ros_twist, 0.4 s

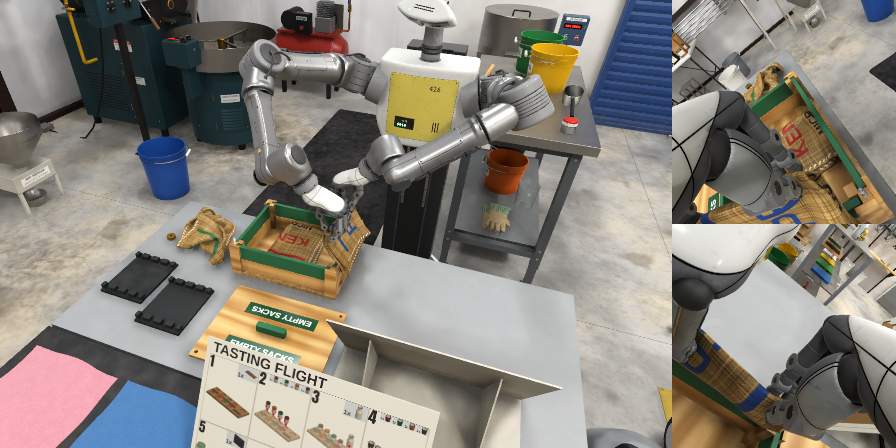R 650 -114 188, 0 2 -100, -2 100 2, 4, tips 16 34 135, 26 54 136, 6 56 137, -12 52 132. L 521 -121 187, 0 -1 -100, -2 100 -1, 2, tips 16 -35 135, 26 -54 136, 8 -54 136, -12 -53 132. Base. Camera 1539 187 918, -76 -25 -60, -33 94 2

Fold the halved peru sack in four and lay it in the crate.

right_twist: {linear: {x: -0.006, y: -0.106, z: -0.047}, angular: {x: 0.06, y: -0.01, z: -0.01}}
right_gripper: {position: 0.000}
right_thumb: {thumb_x: 0.000, thumb_y: 0.000, thumb_z: 0.000}
right_index: {index_x: 0.000, index_y: 0.000, index_z: 0.000}
right_middle: {middle_x: 0.000, middle_y: 0.000, middle_z: 0.000}
right_ring: {ring_x: 0.000, ring_y: 0.000, ring_z: 0.000}
left_twist: {linear: {x: -0.007, y: -0.106, z: -0.048}, angular: {x: 0.13, y: 0.01, z: -0.01}}
left_gripper: {position: 0.000}
left_thumb: {thumb_x: 0.000, thumb_y: 0.000, thumb_z: 0.000}
left_index: {index_x: 0.000, index_y: 0.000, index_z: 0.000}
left_middle: {middle_x: 0.000, middle_y: 0.000, middle_z: 0.000}
left_ring: {ring_x: 0.000, ring_y: 0.000, ring_z: 0.000}
cmd_vel: {linear: {x: 0.000, y: 0.000}, angular: {z: 0.000}}
